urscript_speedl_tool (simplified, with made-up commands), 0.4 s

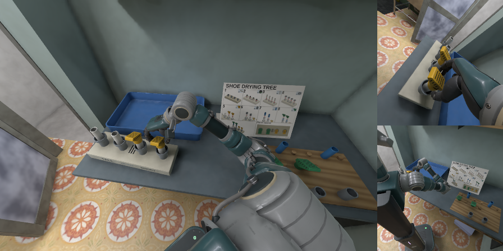R -126 469 337, -4 100 -1, -98 -4 22, 56, tips 14 11 124, 24 82 125, 7 82 126, -10 40 64, -22 40 58. Base. Head -37 48. Camera 1476, 0 75 67, 100 0 0

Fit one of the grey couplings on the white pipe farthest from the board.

speedl(in_tool([-0.001, 0.002, -0.051, 0.00, 0.00, 0.00]), a=5)
rq_move(105)
set_thumb([0.000, 0.000, 0.000])
set_index([0.000, 0.000, 0.000])
set_middle([0.000, 0.000, 0.000])
set_ring([0.000, 0.000, 0.003])
set_little([0.000, 0.000, 0.000])
set_base([0.000, 0.000, 0.000])
set_head([0.00, 0.00])
